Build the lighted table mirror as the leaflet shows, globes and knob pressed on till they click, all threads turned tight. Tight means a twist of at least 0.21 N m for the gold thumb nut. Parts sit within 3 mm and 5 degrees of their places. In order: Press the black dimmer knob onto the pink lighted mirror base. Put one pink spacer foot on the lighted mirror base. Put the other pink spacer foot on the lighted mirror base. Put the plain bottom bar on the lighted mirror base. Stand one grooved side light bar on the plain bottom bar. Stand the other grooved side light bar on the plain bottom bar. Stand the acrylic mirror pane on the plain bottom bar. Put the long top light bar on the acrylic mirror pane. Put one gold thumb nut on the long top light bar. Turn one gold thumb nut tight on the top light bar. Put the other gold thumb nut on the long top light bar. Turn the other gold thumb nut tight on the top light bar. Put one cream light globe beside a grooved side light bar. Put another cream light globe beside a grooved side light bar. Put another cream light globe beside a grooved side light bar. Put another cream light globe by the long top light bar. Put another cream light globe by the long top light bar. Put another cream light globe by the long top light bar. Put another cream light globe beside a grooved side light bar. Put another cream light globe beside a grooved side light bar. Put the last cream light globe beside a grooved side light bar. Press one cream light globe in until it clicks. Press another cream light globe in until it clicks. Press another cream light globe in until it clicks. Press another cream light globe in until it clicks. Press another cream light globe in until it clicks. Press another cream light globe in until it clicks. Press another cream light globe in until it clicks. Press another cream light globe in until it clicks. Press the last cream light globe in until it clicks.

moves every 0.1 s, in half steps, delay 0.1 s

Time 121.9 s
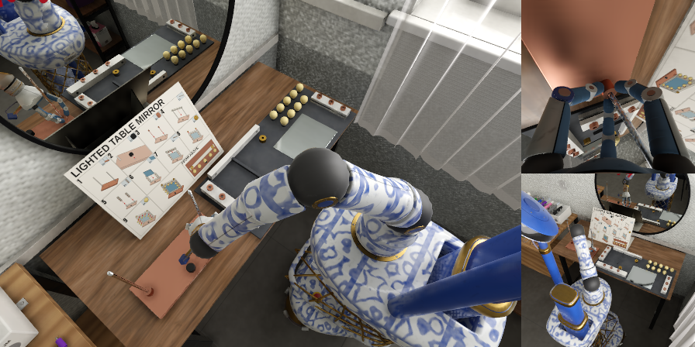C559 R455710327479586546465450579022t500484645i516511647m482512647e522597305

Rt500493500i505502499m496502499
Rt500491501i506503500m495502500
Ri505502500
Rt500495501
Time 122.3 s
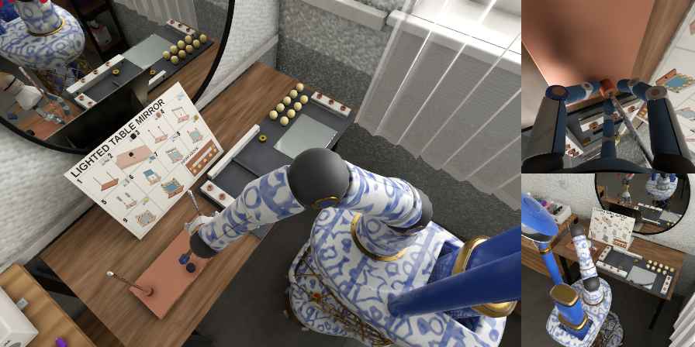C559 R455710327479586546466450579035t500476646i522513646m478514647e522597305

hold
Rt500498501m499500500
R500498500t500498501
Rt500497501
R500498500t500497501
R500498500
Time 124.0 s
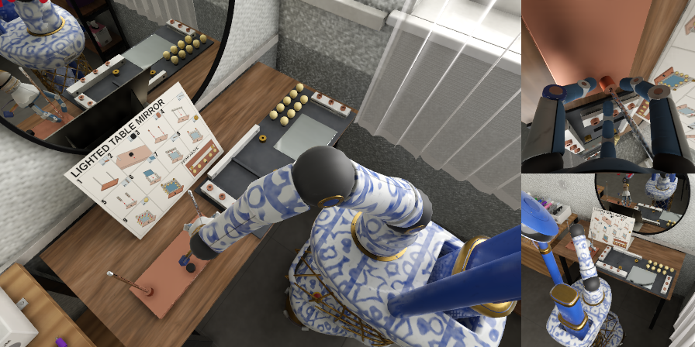C559 R456707325479586546466450579040t500472647i524514647m476514647e523595305

R529466473498496496500i504502500
R549456495494490489500
R569446521486484482500
R577442557479480479500
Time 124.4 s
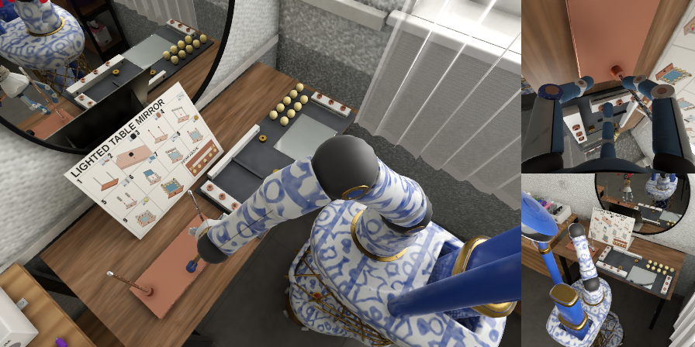C559 R466698322481590540457456579049t500467647i528516647m472516647e534585309

R569450585476482479500
R537468610475488483500
R504484626477494487500
R483496634481496491500
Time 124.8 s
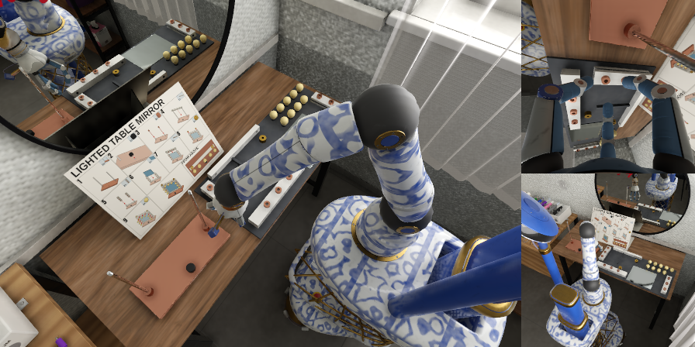C559 R476691339488596525445472579049t500467647i528516647m472516647e544579321

R476500633484492491500
R473500631485484490500
R470502631486478488500
R471506629486472488500
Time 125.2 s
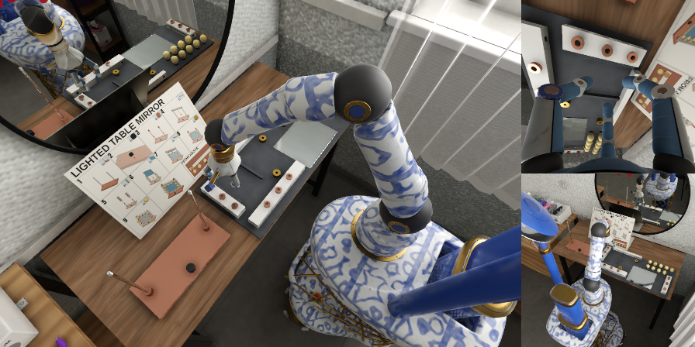C559 R471691366495599513437486577049t500467647i528516647m472516647e540584338

R474512626487468491500
R482520612488472495500
R490528593490478499500
R500528561494486500500
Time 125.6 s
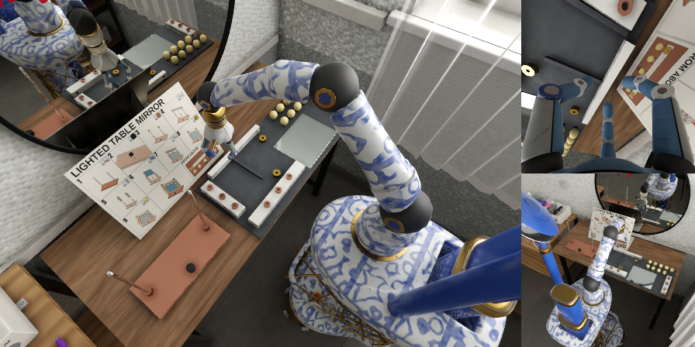C559 R467694391500600503423498564049t500467647i528516647m472516647e534597356

R506526532
R506516511
hold
R500500500
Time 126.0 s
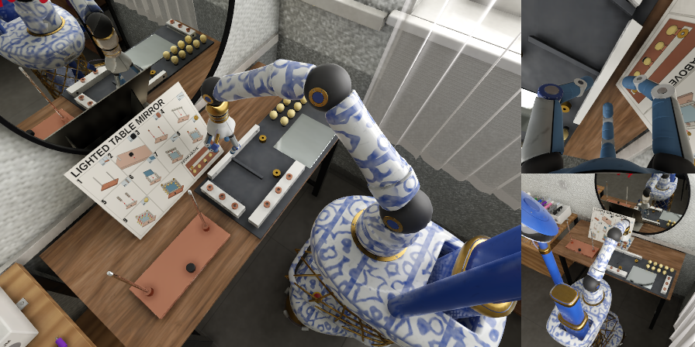C559 R468698397500600502420499560049t500467647i528516647m472516647e533603363

hold
hold
hold
R509514514t500501500i499500500m501500500
R520532528
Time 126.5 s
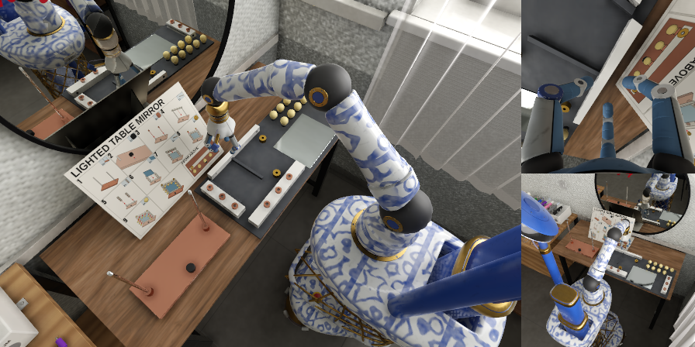C559 R468698398500600502420499560049t500467647i528516647m472516647e533603363

R528548538
R526554537
R519552524502500501500
R508542509
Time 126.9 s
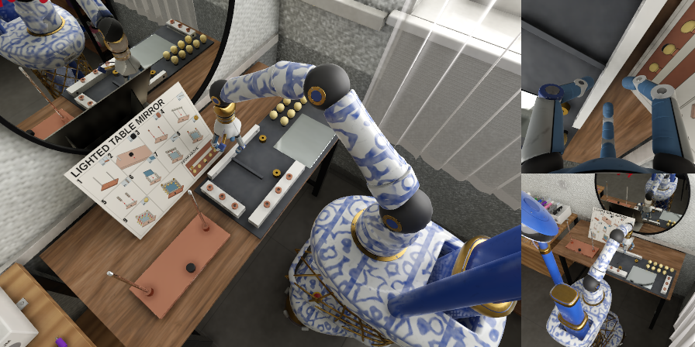C559 R473707404500600502420499560048t500468647i527516647m473516647e534607367

R502524501
hold
hold
Rt500504500i498498500m503498500
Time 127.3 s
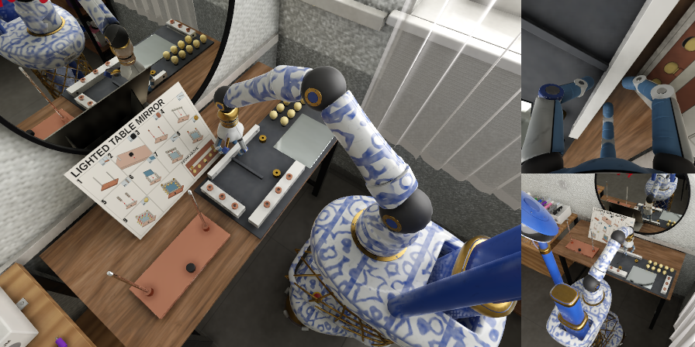C559 R474713406499600502420498560048t500468647i527516647m473516647e533609369

Rt500510500i493496500m508495500
Rt500513500i490494500m511494500
Rt500513500i490494500m511494500
Rt500502499i495497500m502499499
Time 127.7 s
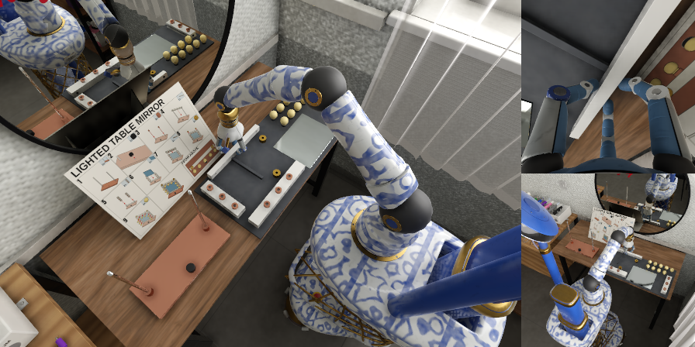C559 R473713405499600502420498560028t500479648i520512647m481512648e533609369

Rt500508496i492495496m509494495
Rt500515492i484489490m517488489
Rt500520489i480487486m521486486
Ri484488489m516487489
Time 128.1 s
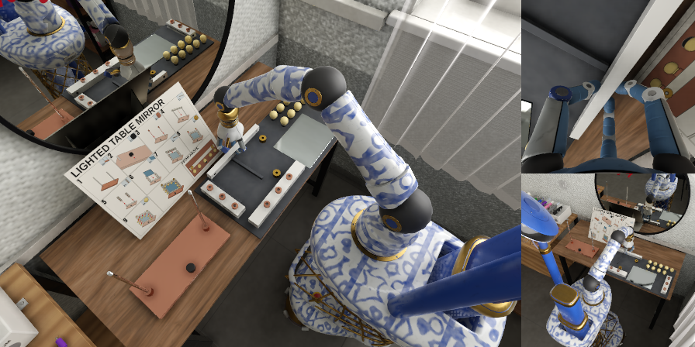C559 R473713406499600502420498560019t500479647i513510644m488510644e533609369

Rt500522489i489487492m511486492
Rt500521490i494486495m507485494
Rm506484494
Ri495485494
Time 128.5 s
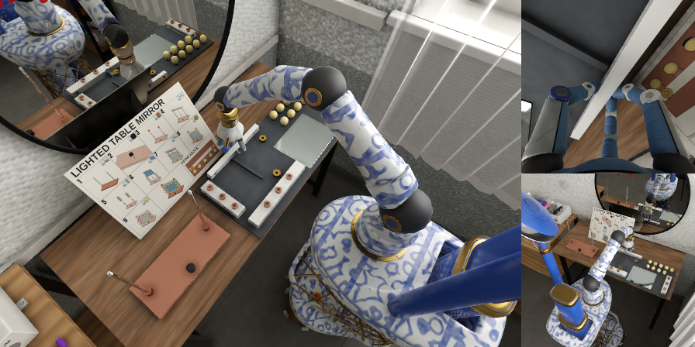C559 R473713405499600502420498560014t500479646i508510642m493510643e533609369

R500496500m505483493
R500488500t500522489i496485494m504483493
R500474497500498500500
R498458493503494500500i497485495m503483494
